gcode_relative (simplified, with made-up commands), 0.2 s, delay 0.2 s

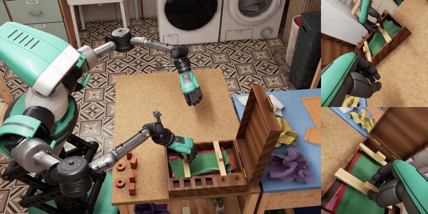R 617 -41 84, 8 1 -100, 96 25 8, 9, tips 15 35 124, 21 59 125, 4 59 125, -13 53 122, -28 55 109. L 608 213 142, 25 2 -97, -29 96 -6, 4, tips 15 -38 125, 21 -56 125, 4 -56 125, -12 -57 121, -27 -59 109. Base. Camera 716 -871 1171, -16 70 -70, 98 18 -4

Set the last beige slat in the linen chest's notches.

T1 G91 G1 X-0.6 Y0.1 Z-1.3 A0.0 B0.0 C0.0 S0.0
T2 G91 G1 X0.0 Y0.0 Z0.0 A0.0 B0.0 C0.0 S3.9
